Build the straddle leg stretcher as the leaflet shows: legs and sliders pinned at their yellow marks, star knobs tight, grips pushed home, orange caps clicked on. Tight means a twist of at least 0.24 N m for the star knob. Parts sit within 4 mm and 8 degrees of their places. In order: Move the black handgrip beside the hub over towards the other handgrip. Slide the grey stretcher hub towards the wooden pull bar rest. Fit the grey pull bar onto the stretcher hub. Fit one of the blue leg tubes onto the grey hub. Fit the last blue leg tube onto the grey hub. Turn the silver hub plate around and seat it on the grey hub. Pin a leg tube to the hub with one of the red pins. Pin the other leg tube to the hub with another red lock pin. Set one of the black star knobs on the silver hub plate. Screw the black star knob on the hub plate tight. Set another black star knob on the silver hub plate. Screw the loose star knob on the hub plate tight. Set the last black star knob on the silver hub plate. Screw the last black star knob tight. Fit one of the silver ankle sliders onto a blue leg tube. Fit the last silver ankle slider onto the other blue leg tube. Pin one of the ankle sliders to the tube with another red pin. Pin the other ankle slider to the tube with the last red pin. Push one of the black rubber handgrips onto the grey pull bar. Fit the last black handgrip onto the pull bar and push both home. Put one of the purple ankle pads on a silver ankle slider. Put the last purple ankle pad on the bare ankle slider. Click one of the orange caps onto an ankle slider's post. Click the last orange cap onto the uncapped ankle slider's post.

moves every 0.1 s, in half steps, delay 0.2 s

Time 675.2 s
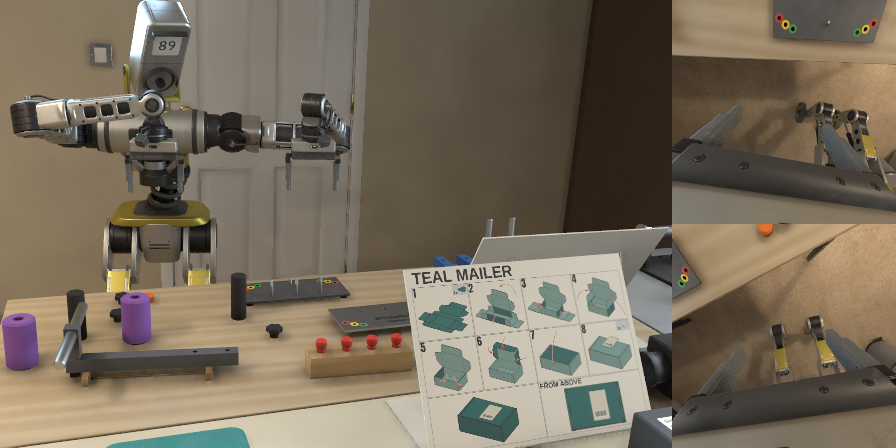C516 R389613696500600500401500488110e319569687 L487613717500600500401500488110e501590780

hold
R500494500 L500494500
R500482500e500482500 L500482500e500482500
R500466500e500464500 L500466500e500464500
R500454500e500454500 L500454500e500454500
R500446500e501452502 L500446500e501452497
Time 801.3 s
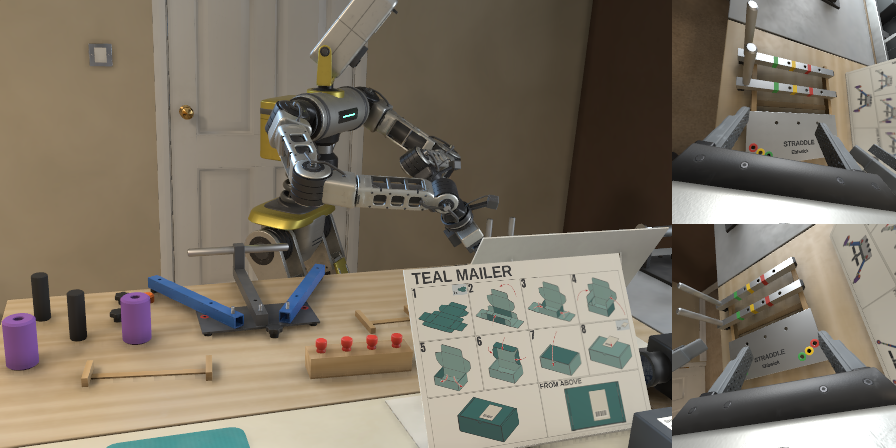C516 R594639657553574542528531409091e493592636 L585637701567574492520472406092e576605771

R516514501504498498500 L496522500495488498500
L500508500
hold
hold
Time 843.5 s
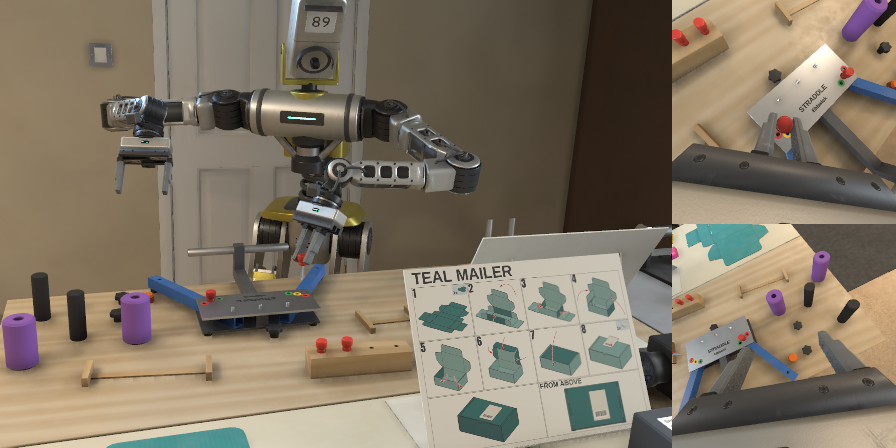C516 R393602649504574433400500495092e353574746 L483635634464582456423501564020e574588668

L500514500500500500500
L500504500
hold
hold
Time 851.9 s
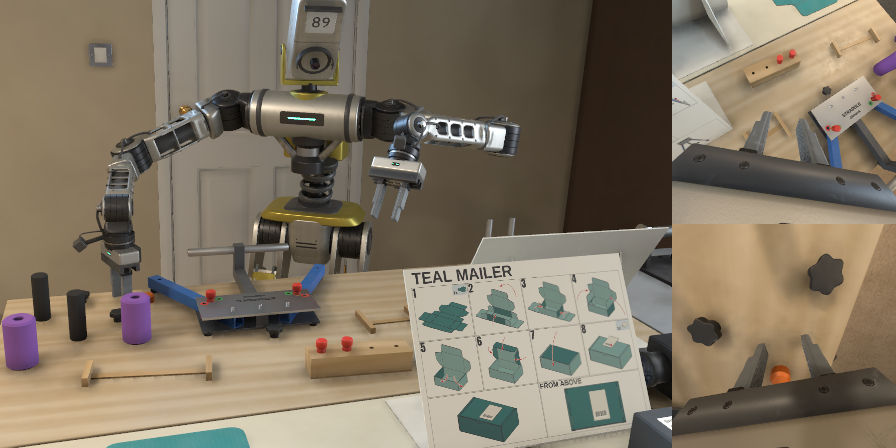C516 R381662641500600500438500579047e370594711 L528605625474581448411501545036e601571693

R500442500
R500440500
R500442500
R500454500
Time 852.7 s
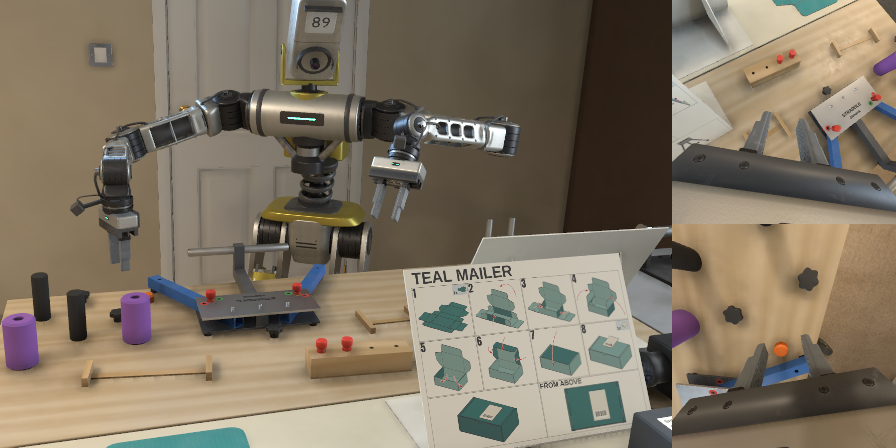C516 R381643641500600500438500579047e367588712 L528605625474581448411500545036e601571693

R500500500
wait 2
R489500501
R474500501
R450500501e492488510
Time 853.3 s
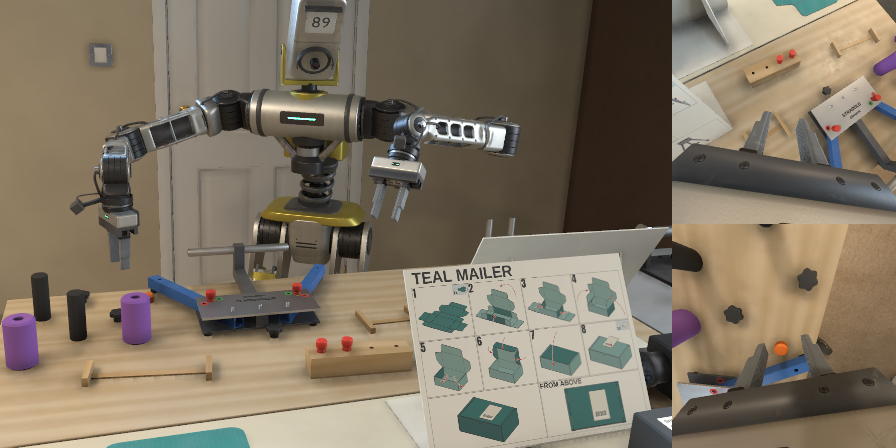C516 R380643641500600501438500579047e367587712 L528605625474581448411500545036e601571693

R430500501
R419500502498500501500
R422502503
R442500502500502500500
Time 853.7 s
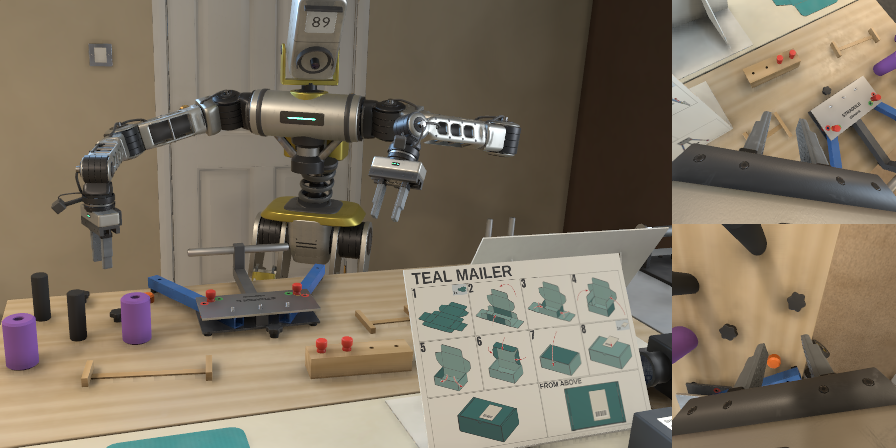C516 R367643641500600500438500579047e366585714 L528605625474581448411501545036e601571693

R465500501
R484500499
hold
hold
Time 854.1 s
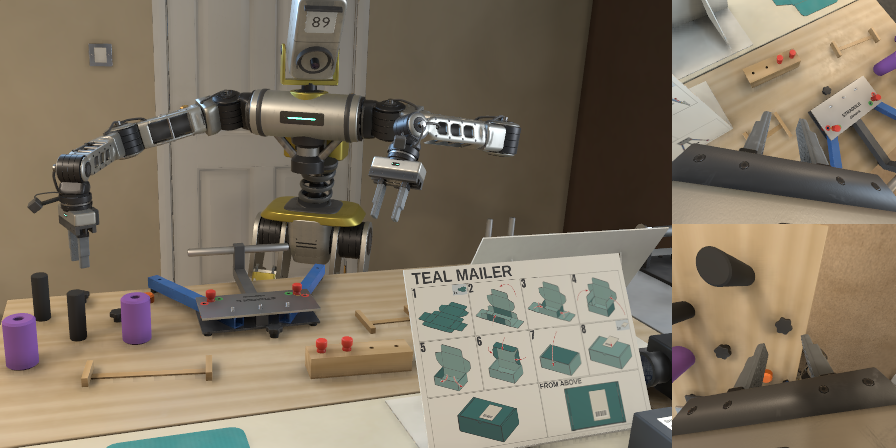C516 R358643642500600500439500579047e366585713 L528605625474581448411500545036e601571693

hold
R500506500
R500518500
R497534499
R496548500
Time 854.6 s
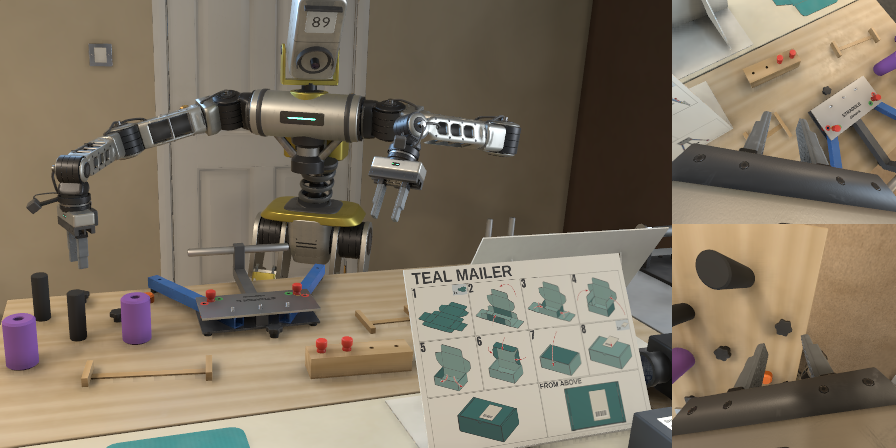C516 R358644641500600500439500579047e366586713 L528605625474581448411501545036e601571693

R496558500
R499560498
R502558499498500501500
R500552500
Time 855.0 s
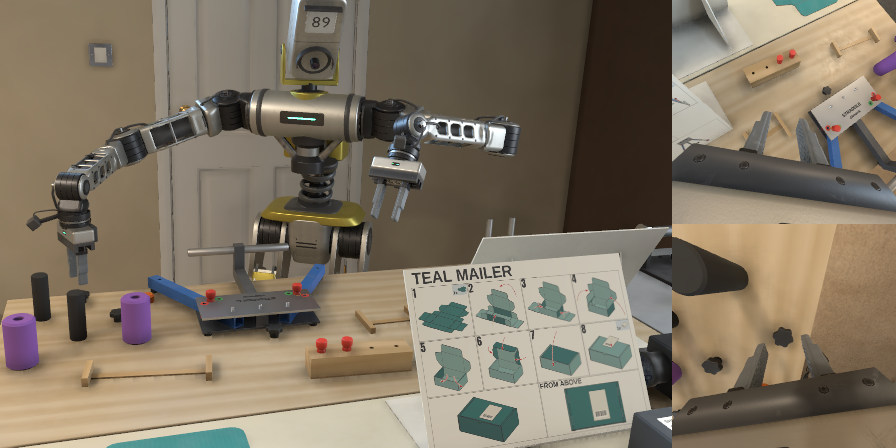C516 R357656641500600500439500579047e368590712 L528605625474581448411501545036e601571693

R500538500
R500524500
R500510500
hold
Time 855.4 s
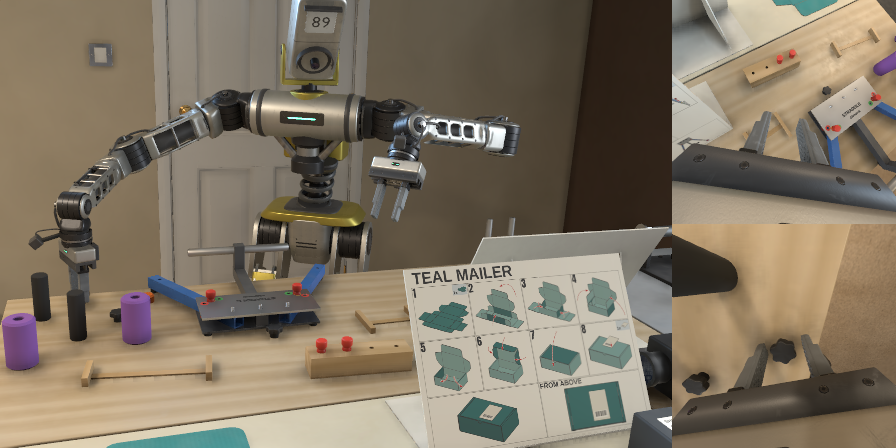C516 R357665641500600499439500579047e371594711 L528605625474581448411501545036e601571693

hold
R500500500500500500460
R500500500500500500460
R500500500500500500464
hold
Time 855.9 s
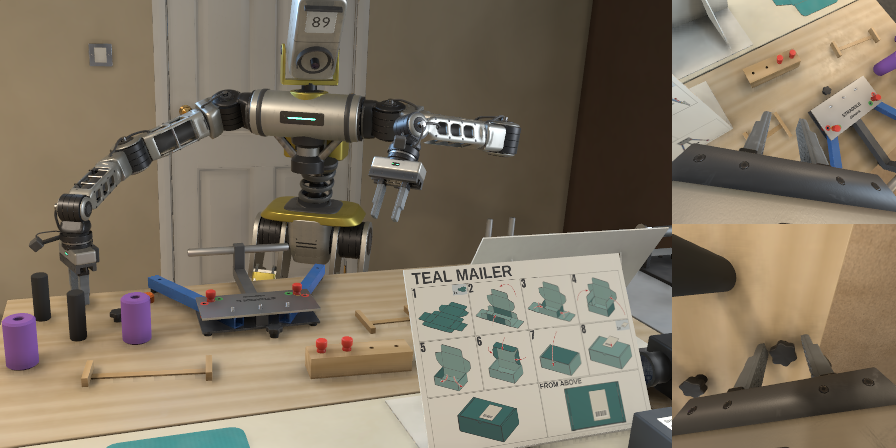C516 R357665641500600499439500579030e371594711 L528605625474581448411501545036e601571693

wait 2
R500490500
R500478500
R500458500500496500500e485474507
R502444499500488500500e484470507
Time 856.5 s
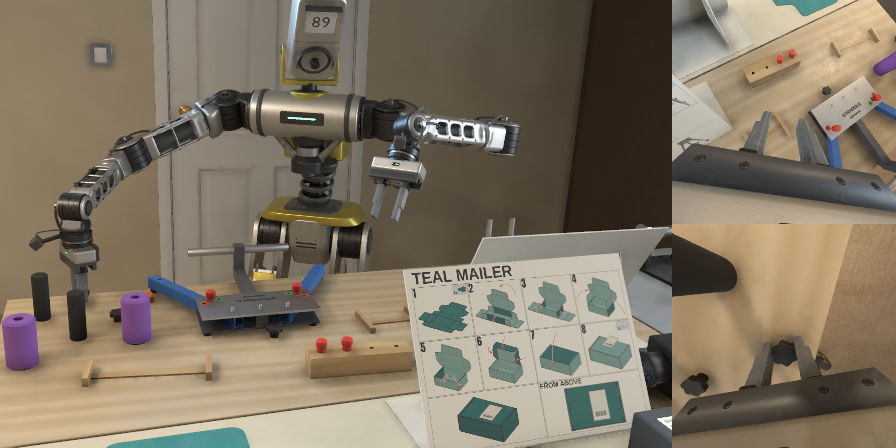C516 R357663641500600499439500579029e370593711 L528605625474581448411501545036e601571693

R507440501500466500500
R514446502502440499500
R518448501502428499500
R521448502500428500500
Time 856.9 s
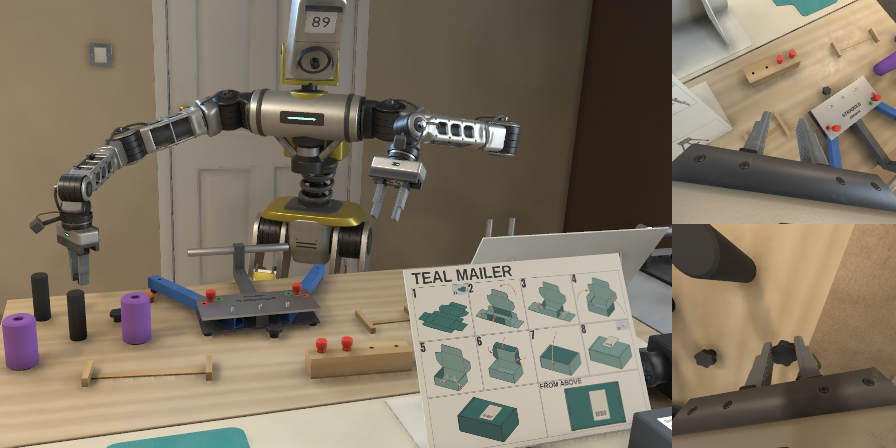C516 R359651641500600499421500561029e367588713 L528605625474581448411501545036e601571693

R523448503500428500500
R525450502502428499500
R525450502502428499500
R526452504500428500500
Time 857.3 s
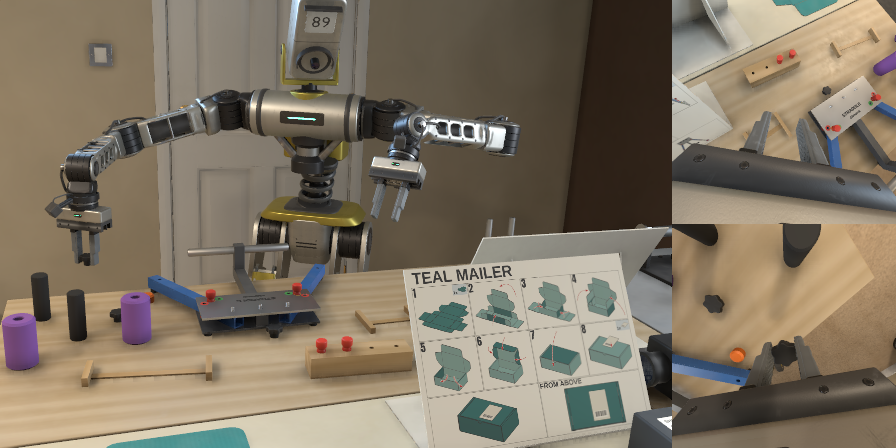C516 R364640642500600500401500511029e365584714 L528605625474581448411501545036e601571693

R526452504500428500500e494476505
R528452503500426500500e496476500
R527450501500426500500e498480496
R527452501500428500500e499478494
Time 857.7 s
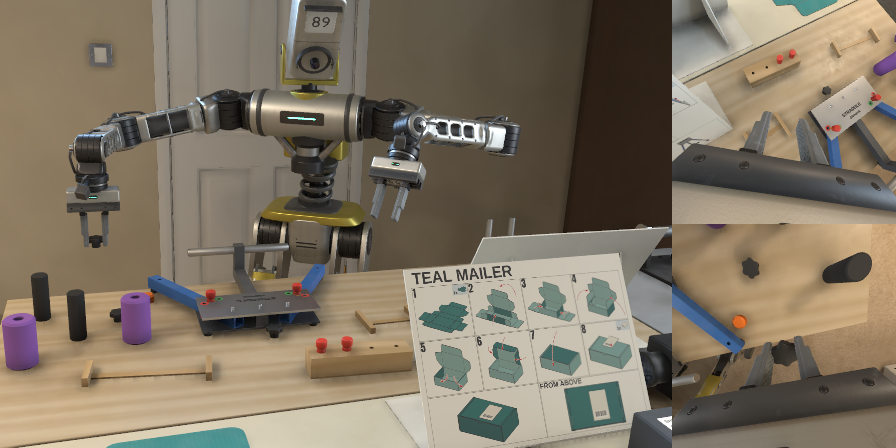C516 R369629643500600499409500457029e363579715 L528605625474581448411501545036e601571693

R527454501500432500500e500480496
R524458504500436500500
R519468502500452500500
R512480501500470500500
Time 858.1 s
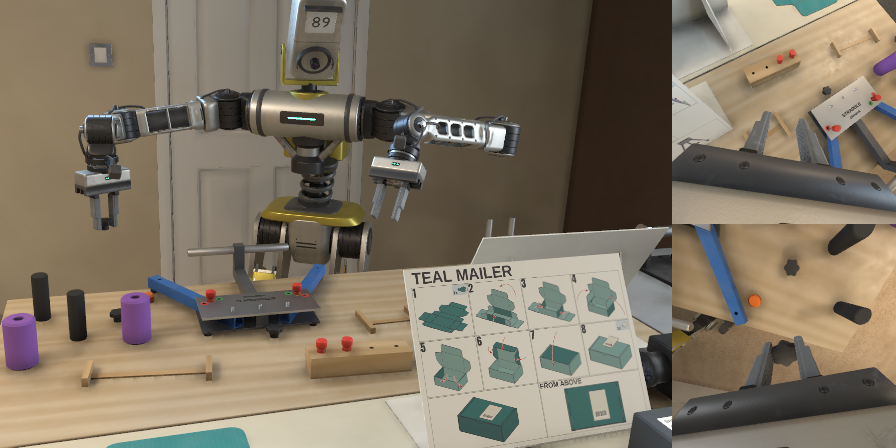C516 R375619643500600499442500418029e363575714 L528605625474581448411501545036e601571693

R506490499500484500500
hold
hold
hold
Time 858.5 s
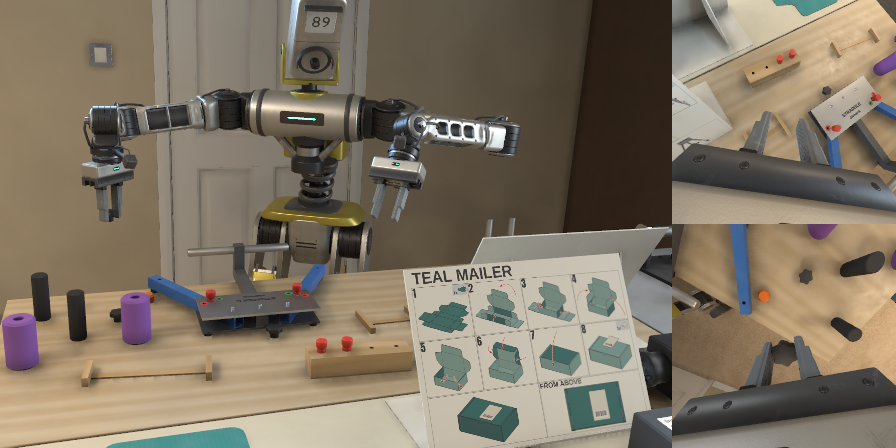C516 R377616643500600499455499411029e364574714 L528605625474581448411501545036e601571693

B500500504
B500500514
B500500528
R502500499 L503500501 B500500542
B500500554
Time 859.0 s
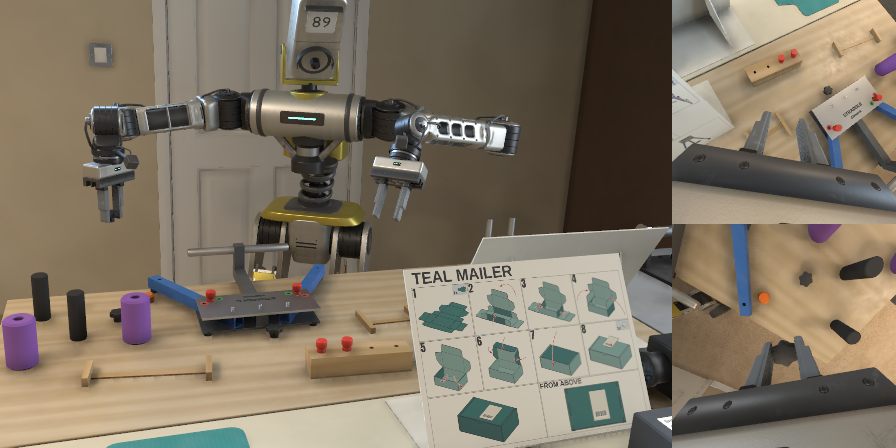C516 R379616640500600499457499409029e365574709 L531605626475581447410501543036e604571698

R502500499 L503500501 B500500564
R502500499 L501500502498498501500 B500500570
L501500502 B500500572
L500500500500500500500 B500500572
